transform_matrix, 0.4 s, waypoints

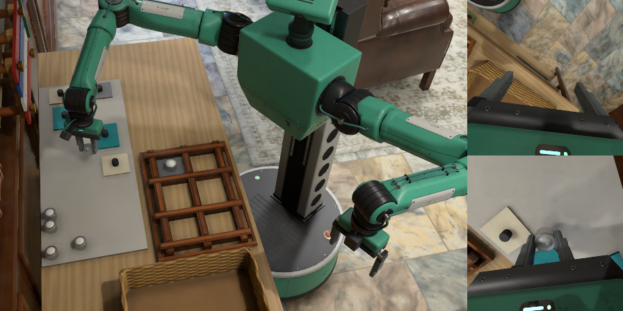R 616 -352 848, 0 0 -100, 57 -82 0, 34. L 438 538 1059, 0 0 -100, 0 100 0, 110. Base. Camera 1190 824 2195, -49 -46 -74, -72 70 5
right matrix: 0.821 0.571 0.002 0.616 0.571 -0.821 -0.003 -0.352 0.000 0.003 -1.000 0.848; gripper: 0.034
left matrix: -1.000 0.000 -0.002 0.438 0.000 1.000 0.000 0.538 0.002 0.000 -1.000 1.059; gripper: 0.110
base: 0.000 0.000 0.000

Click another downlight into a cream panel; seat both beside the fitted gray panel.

right matrix: 0.820 0.572 0.001 0.583 0.572 -0.820 -0.003 -0.300 -0.001 0.002 -1.000 0.864; gripper: 0.024
left matrix: -1.000 0.000 -0.001 0.438 0.000 1.000 0.000 0.538 0.001 0.000 -1.000 1.059
